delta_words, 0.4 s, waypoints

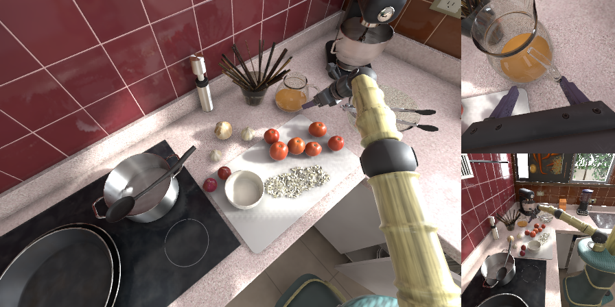R 299 638 629, -35 82 45, 79 0 61, 82. Camera 1602, -5 85 52, 100 6 0

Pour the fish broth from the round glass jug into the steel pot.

R left 15 down 13 near 5 tipnear 2 tipright 1 close 46
